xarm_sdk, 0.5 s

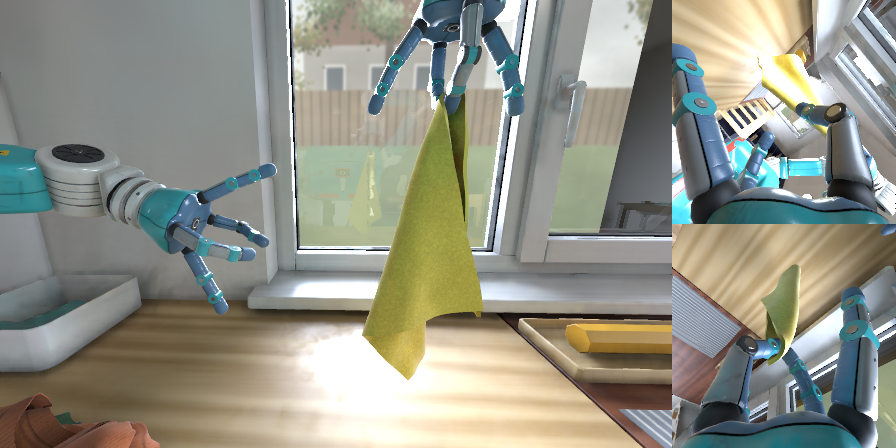R 456 -121 376, 0 1 -100, 100 -1 0, 0, tips 0 -8 120, 78 0 121, 0 5 119, -75 0 122. L 460 104 214, -2 -92 -38, 100 -2 -2, 38, tips 0 26 123, 96 0 108, 0 -26 123, -96 0 108. Base. Head 0 12. Camera 171 0 304, 98 0 -21, 0 -100 0
right.set_servo_cartesian([455.8, -121.4, 375.6, 180.0, -0.3, 89.6])
right.set_gripper_position(0)
right.move_thumb(0.0, -8.1, 120.5)
right.move_index(78.0, 0.0, 121.2)
right.move_middle(0.0, 4.5, 119.2)
right.move_ring(-75.0, 0.0, 121.9)
left.set_servo_cartesian([459.7, 104.0, 213.9, -177.6, 67.6, 91.3])
left.set_gripper_position(258)
left.move_thumb(0.0, 26.0, 123.0)
left.move_index(96.4, 0.0, 108.4)
left.move_middle(0.0, -25.6, 122.7)
left.move_ring(-96.2, 0.0, 108.4)
base.move(0.0, 0.0, 0.0)
head.move(0.0, 11.9)

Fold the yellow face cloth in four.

right.set_servo_cartesian([457.5, -121.1, 375.0, 180.3, 0.5, 70.9])
right.move_thumb(0.0, 5.1, 111.8)
right.move_index(77.7, 0.0, 121.3)
right.move_middle(0.0, -14.7, 104.8)
right.move_ring(-75.1, 0.0, 121.8)
left.set_servo_cartesian([459.5, 104.4, 214.0, -177.6, 67.6, 91.3])
left.set_gripper_position(257)
left.move_thumb(0.0, 26.4, 123.1)
left.move_index(96.5, 0.0, 108.7)
left.move_middle(0.0, -26.1, 123.2)
left.move_ring(-95.8, 0.0, 109.0)
base.move(0.2, 0.0, 0.0)
